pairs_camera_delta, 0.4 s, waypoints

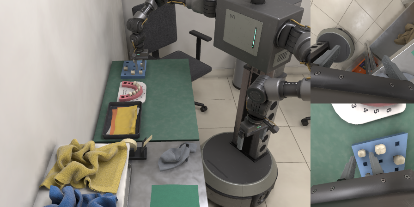R -96 -230 1929, 5 78 62, -100 1 6, 34. L 406 161 1280, 5 77 63, -89 32 -33, 108. Base. Camera 1096, -5 -78 -63

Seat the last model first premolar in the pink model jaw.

R: position x=+2 y=+23 z=+16 rotation rx=+0.3 ry=-0.2 rz=+0.1 | L: position x=+0 y=+0 z=+0 | base forward=+0 left=+0 turn_left=+0.0
